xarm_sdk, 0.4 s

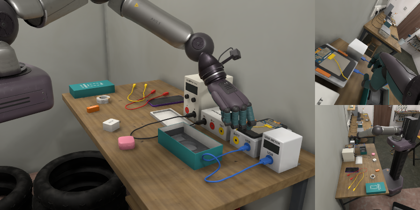R 497 -355 81, 12 -5 -99, -26 -97 2, 10, tips 17 28 106, 18 65 107, 6 43 74, -10 40 66, -22 39 60. Base. Camera -146 -692 408, 67 65 -35, 70 -72 0
arm.set_servo_cartesian([497.1, -355.1, 81.1, 178.8, -7.6, -14.9])
arm.set_gripper_position(92)
arm.move_thumb(17.5, 28.5, 106.3)
arm.move_index(17.7, 64.5, 107.4)
arm.move_middle(6.4, 43.2, 74.0)
arm.move_ring(-9.8, 39.9, 66.1)
arm.move_little(-21.5, 38.8, 59.6)
base.move(0.0, 0.0, 0.0)

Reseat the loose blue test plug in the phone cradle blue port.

arm.set_servo_cartesian([512.6, -369.6, 25.5, 178.0, -7.2, -17.0])
arm.set_gripper_position(106)
arm.move_thumb(17.5, 26.9, 106.8)
arm.move_index(17.6, 65.1, 108.0)
arm.move_middle(6.4, 43.3, 74.5)
arm.move_ring(-9.8, 40.0, 66.5)
arm.move_little(-20.9, 38.6, 59.1)
